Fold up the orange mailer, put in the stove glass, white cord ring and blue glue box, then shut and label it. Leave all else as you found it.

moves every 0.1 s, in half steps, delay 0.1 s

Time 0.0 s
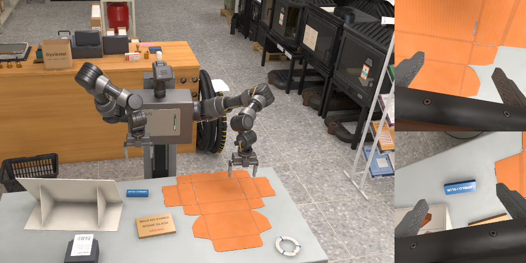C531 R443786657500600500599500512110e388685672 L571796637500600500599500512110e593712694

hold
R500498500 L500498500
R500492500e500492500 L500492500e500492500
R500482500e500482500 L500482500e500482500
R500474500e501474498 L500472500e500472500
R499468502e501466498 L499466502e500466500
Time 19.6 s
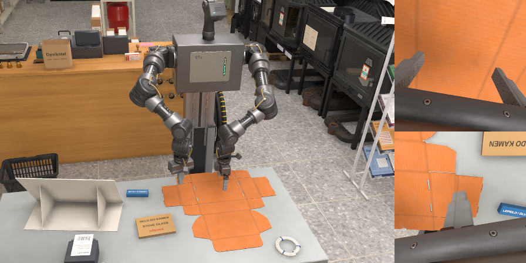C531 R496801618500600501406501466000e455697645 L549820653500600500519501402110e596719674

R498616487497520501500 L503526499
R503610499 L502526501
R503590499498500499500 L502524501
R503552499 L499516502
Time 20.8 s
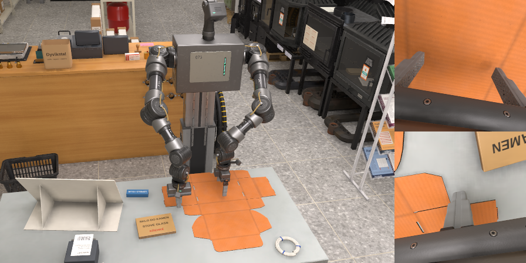C531 R495828615500600500402500481000e464717649 L550830652500600500519500402110e593724676

R501502498 L503522499
R507520497 L500514500
R514536497 L500510500498500499500
R513536498 L500510500
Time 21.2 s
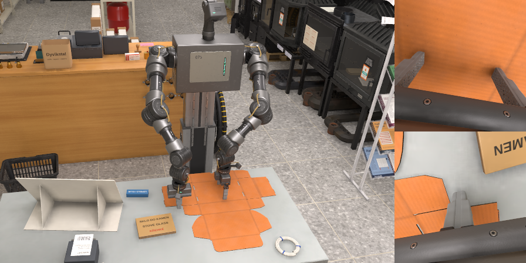C531 R496831615500600500402500481000e468720651 L550833652500600500520500402110e592727678

R509522496 L502512501
R513510501 L502518501
R521504503 L502520501
R518504501 L502522501
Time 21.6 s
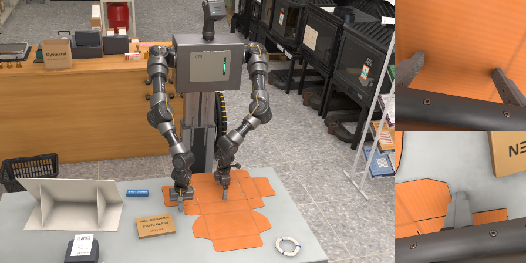C531 R499834615500600500402500480000e472723652 L550833652500600500520500402110e591727678

R508502498
R510488499
R510474499
R514462499
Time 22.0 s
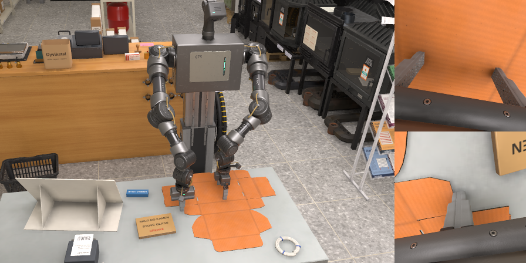C531 R499831615499600499402499481000e471721651 L550833652500600500520500402110e591727678

R519462500e491462483
R525462501 Le492506502
R531464502
R536466503
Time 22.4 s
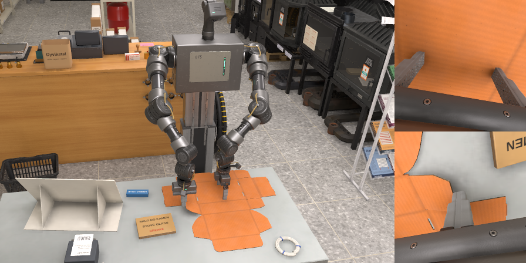C531 R502823616499600499402499481000e469714648 L550833652500600500520500402110e591726677

R533474503
R504500498
R471530490
R453560486
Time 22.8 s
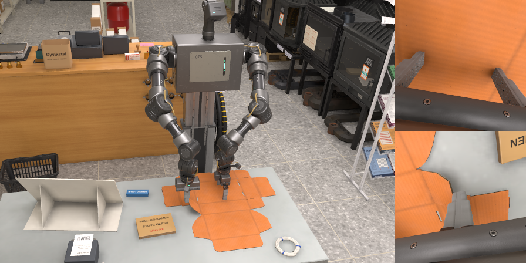C531 R502822616500600500402500480000e469713648 L550833652500600500520500402110e591726677

R459570487
R481556493
R504532498
R519510500 L502522501500500500500
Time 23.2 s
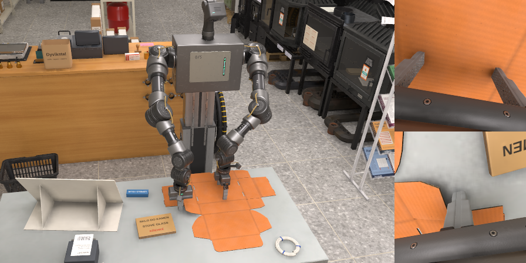C531 R497833614500600500402500480000e470721651 L550833652500600500520500402110e591726677

R521500503
R519478500500500496500
R517462499503500488500
R527454502506500478500
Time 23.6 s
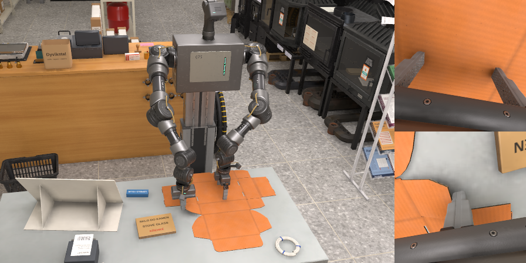C531 R501829615504600500402504480000e468718650 L550833652500600500520500402110e591726677

R536454506508500472500
R551458508507500469500
R565466509505500473500
R580482511506500471500
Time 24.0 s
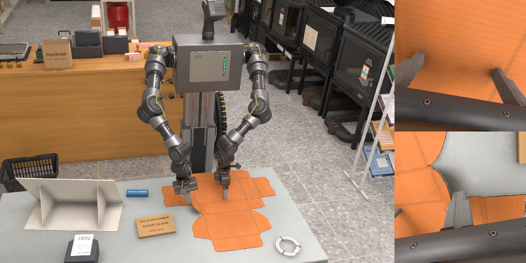C531 R511820617523597504405523481000e459714648 L550833652500600500520500402110e591726677

R587498515507500469500
R582520515509500470500
R571536510507500474500
R554550507505500480500
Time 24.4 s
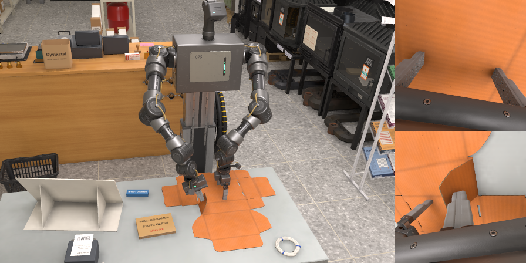C531 R527822620542590508411543482000e463721651 L550833652500600500520500402110e591726677

R539554505503500483500
R526546504
R518532501
R510516499
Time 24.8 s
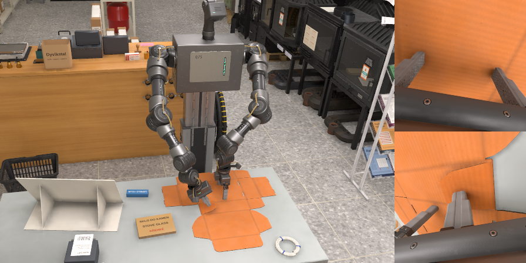C531 R533830622549587510415550483000e470729655 L550833652500600500520500402110e591726677

R499500497
R466458498497500512500
R426416502496500526500
R382420522493500535500
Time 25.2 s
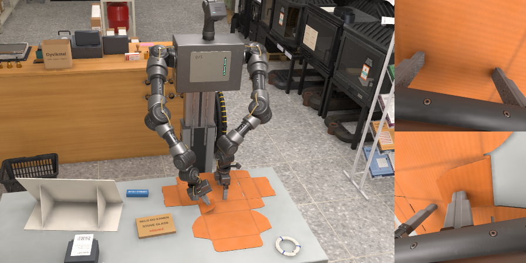C531 R527822622541591508411542482000e461721651 L550833652500600500520500402110e591726677

R354460552493500538500
R338498556493500538500
R336516544494500536500
R336526536495500535500
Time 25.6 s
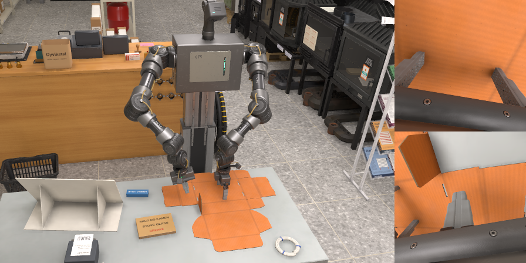C531 R497818633517598502403517481000e440712650 L550833652500600500520500402110e591726677

R340530532496500530500
R377544522497500524500
R425554513498500515500
R467542504
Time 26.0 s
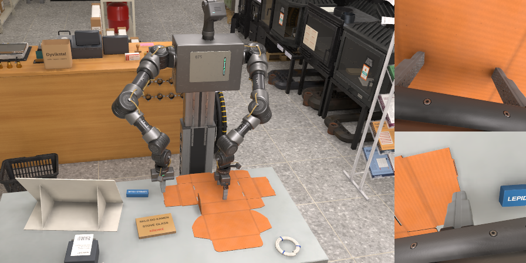C531 R471826638501600500402501481000e430714654 L550833652500600500520500402110e591726677

R492518498501500503500
hold
hold
R499502497
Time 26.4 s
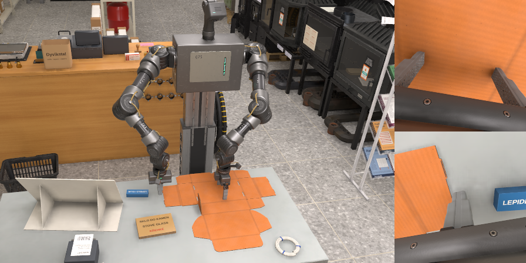C531 R470828639500600500402500481000e431715654 L550833652500600500520500402110e591726677

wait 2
R501504494
hold
R501504494
hold
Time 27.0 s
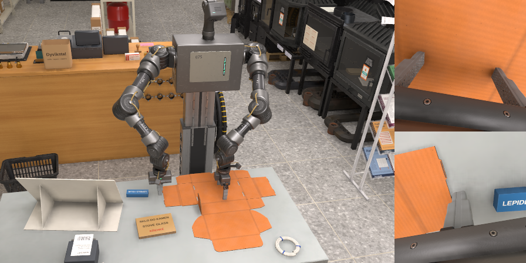C531 R470829638500600500402500481000e431715654 L550833652500600500520500402110e591726677

hold
hold
R502518497
R504532498
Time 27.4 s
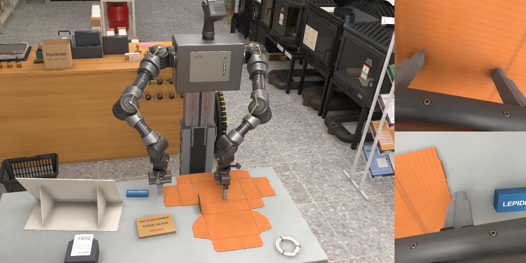C531 R471830638500600500402500481000e431716654 L550833652500600500520500402110e591726677

R504532498
R505522499
R514510499
R520506502
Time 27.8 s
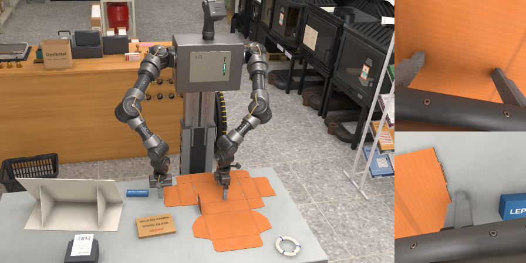C531 R471834638499600500402499481000e434719655 L550833652500600500520500402110e590726677

R520506502
R514504499
R510492499
R513476498
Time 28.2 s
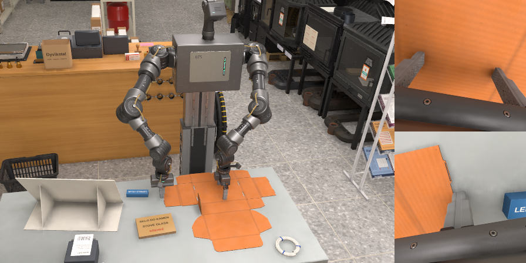C531 R473833639499600499402499481000e435719654 L550833652500600500520500402110e591726677

R516464500
R521462501
R527462502
R533464503
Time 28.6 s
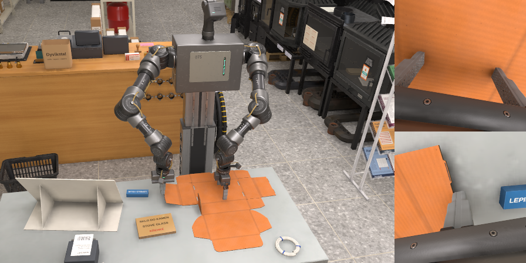C531 R474826639498600499402498481000e433714653 L550833652500600500520500402110e591726677

R537466504
R536476503
R507500497
R475530492
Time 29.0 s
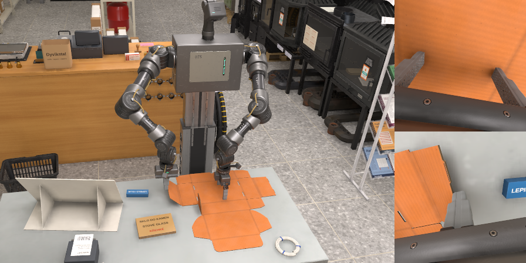C531 R478820640498600499402498481000e434711652 L550833652500600500520500402110e590726677

R458558489
R462570489
R481558493
R502532497e513516501
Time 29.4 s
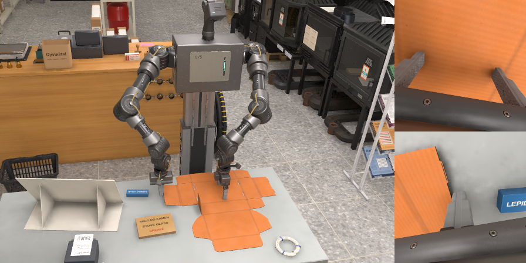C531 R471832638500600500402500481000e432718655 L550833652500600500520500402110e591726677

R517510499
R521498501
R519480500501500494500
R522462502504500486500
